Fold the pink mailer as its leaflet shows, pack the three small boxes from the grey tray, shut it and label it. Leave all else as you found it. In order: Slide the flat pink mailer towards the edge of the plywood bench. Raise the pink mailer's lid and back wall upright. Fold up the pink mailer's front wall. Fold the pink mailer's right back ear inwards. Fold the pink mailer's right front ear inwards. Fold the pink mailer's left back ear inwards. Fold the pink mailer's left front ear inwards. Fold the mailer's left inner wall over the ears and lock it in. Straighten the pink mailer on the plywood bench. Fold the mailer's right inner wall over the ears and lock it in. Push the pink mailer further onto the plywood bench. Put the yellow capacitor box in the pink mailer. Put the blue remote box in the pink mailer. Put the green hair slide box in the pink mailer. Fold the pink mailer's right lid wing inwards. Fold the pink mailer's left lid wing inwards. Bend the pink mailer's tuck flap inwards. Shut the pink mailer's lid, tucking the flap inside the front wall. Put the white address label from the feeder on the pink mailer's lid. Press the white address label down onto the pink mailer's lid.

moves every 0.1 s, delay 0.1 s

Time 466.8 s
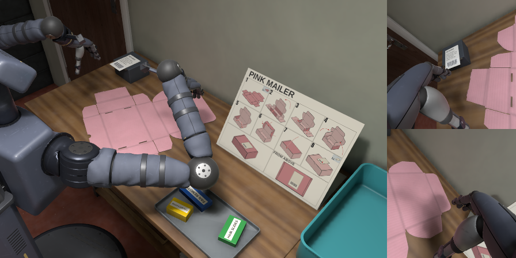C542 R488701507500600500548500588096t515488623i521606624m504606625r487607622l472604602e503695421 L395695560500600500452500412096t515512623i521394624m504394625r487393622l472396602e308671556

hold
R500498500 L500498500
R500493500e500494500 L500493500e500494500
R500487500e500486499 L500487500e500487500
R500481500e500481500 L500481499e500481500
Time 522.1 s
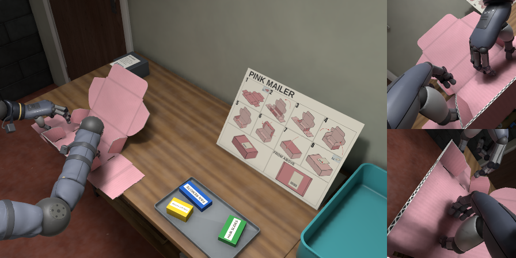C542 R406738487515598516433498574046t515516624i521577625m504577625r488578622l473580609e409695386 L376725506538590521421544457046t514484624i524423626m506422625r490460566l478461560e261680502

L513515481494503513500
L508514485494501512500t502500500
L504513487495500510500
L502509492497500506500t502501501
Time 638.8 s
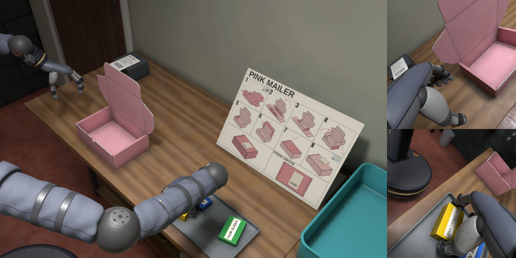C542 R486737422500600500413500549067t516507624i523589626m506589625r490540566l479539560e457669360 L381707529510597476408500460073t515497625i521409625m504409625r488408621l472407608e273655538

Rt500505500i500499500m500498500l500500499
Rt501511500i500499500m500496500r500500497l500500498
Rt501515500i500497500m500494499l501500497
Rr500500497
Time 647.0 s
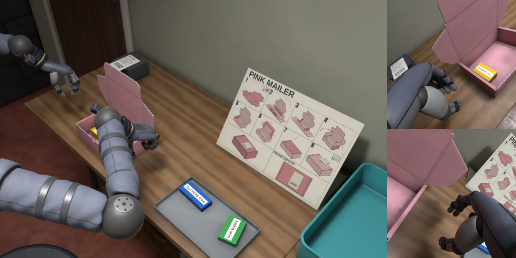C542 R458714460500600500573500568052t515514624i523580625m506580625r490540566l478539560e458666363 L381707529510597476408500460018t516469623i521437625m504434625r488433621l472431609e273655538

R553504467500502500500
R554504469e492489475
R555505471e494488481
R549511475500501499500
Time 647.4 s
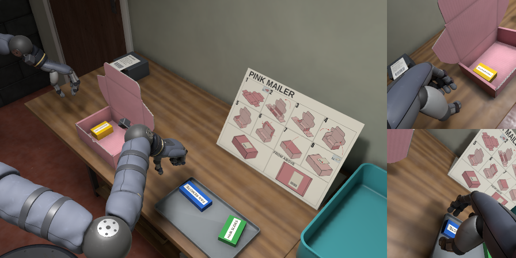C542 R481715445499600500574500567052t515514624i523580625m506580625r490540566l478539560e454661348 L381707529510597476408500460023t515472624i521434625m504434625r488433621l472431609e273655538

R537521481
R522523489500501500500
R509512496
hold
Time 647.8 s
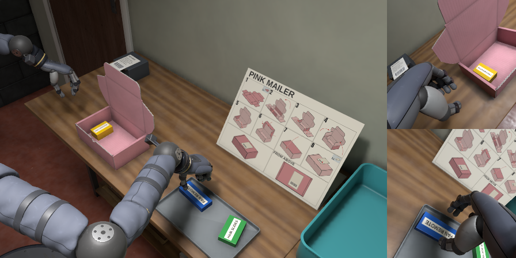C542 R498723436499600500575500566052t515514624i523580625m506580625r490540566l478539560e453661345 L381707529510597476408500460023t515473624i521434625m504434625r488433621l472431609e273655538

hold
hold
hold
hold
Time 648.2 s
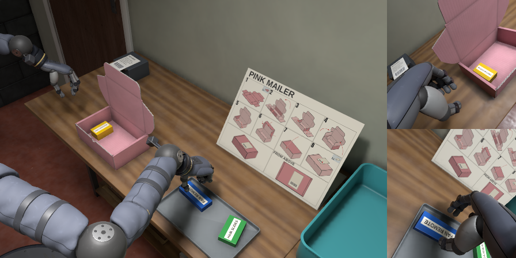C542 R498723436500600500575500566052t515514624i523580625m506580625r490540566l478539560e453661345 L381707529510597476408500460023t515473624i521434625m504434625r488433621l472431609e273655538

R500500501
hold
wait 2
R501513499
R501526498
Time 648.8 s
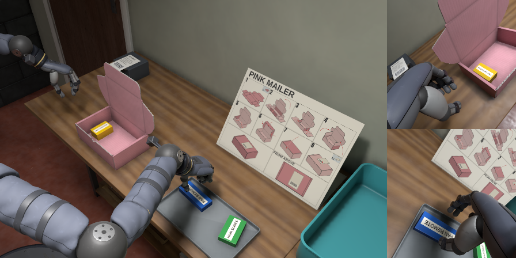C542 R498723436500600500575500566052t515514624i523580625m506580625r490540566l478539560e453661345 L381707529510597476408500460023t515473624i521434625m504434625r488433621l472431609e273655538

R501528498
R501523499
R500519500
R500515500
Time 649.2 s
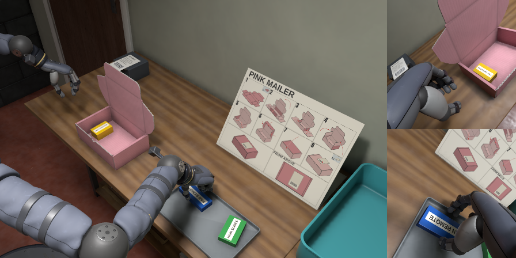C542 R499734436500600500575500566052t515514624i523580625m506580625r490540566l478539560e453664347 L381707529510597476408500460023t515473624i521434625m504434625r488433621l472431609e273655538

R499509500
hold
Rm500502501
Rm500503501
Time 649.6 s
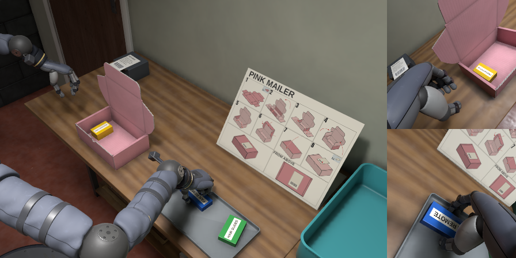C542 R498738436500600501575499566051t515514624i523580625m506579625r490540566l478539560e453666347 L381707529510597476408500460023t515473624i521434625m504434625r488433621l472431609e273655538

R500503499t500505500i500496500m500497501
Ri500495500m500496500
Rt500505500m500495500
Rt500504500i500495500m500495500
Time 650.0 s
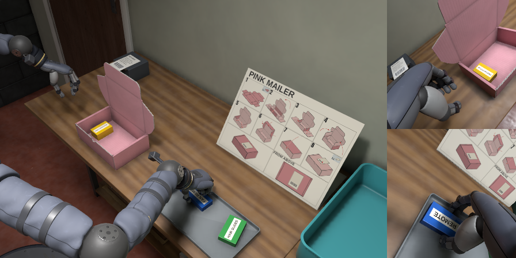C542 R499737436501600501575499566045t515517624i523576625m506577625r490540566l478539560e453666347 L381707529510597476408500460023t515473624i521434625m504434625r488433621l472431609e273655538

Rt500499500i500495500m500495500
Rt499500500i501500500m501500500
Rt500505500i500499500m500499500r500500499l501500499
Rt501512498i500498499m500498499r500500497l501500497
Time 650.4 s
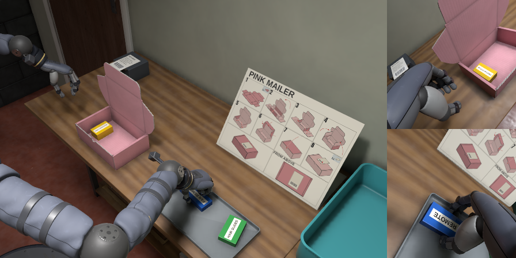C542 R499738436501600501575499566043t515516624i524574625m506573625r490540566l478539560e453666347 L381707529510597476408500460023t515473624i521434625m504434625r488433621l472431609e273655538

R500500500t501514498i499495499m500497499
R500491500t501512498m500496499r500500497
R500479500t501511498i499494499m500494498r500500497l501500498
R500463500l501501498
